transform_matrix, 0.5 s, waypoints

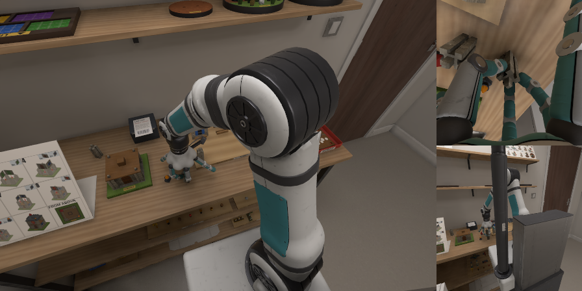R 456 156 59, 0 -1 -100, -86 50 0, 23, tips 0 -19 146, 104 -34 137, 11 16 146, -11 16 146, -107 -35 134. Base. Head -18 49. Camera 15 164 716, 62 -20 -76, -30 -95 0
matrix: -0.504 -0.864 0.000 0.456 -0.864 0.504 -0.009 0.156 0.008 -0.004 -1.000 0.059; gripper: 0.023; thumb: 0.000 -0.019 0.146; index: 0.104 -0.034 0.137; middle: 0.011 0.016 0.146; ring: -0.011 0.016 0.146; little: -0.107 -0.035 0.134
base: 0.000 0.000 0.000
head: -0.309 0.862

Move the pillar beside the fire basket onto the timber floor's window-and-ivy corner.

matrix: -0.500 -0.866 0.000 0.459 -0.866 0.500 -0.009 0.158 0.008 -0.004 -1.000 0.073; gripper: 0.008; thumb: 0.000 -0.009 0.141; index: 0.100 -0.032 0.140; middle: 0.006 0.008 0.142; ring: -0.007 0.009 0.142; little: -0.098 -0.032 0.140
head: -0.306 0.861
